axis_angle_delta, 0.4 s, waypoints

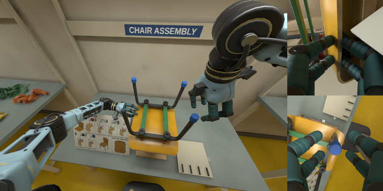R 342 -171 1256, 6 -20 -98, -95 -30 0, 36, tips 19 -26 131, 19 26 131, -19 26 131, -19 -26 131. L 511 88 979, -11 -98 -17, 10 16 -98, 1, tips 18 10 130, 19 -7 130, -19 -7 131, -19 11 130. Base. Camera 136 7 1503, 72 6 -70, 8 -100 0

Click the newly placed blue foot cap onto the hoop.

right position: 2.2 0.7 -0.1; gripper: 3.7; thumb: 0.0 0.0 0.0; index: 0.0 0.0 0.0; middle: 0.0 0.1 0.0; ring: 0.0 0.0 0.0
left position: 0.0 0.1 0.0; rotation: 0.99 -0.11 0.09 0.6; gripper: 0.0; thumb: 0.0 -2.6 -1.7; index: 0.1 3.1 -2.0; middle: 0.1 3.3 -2.3; ring: 0.0 -4.0 -3.6
base: 0.0 0.0 0.0
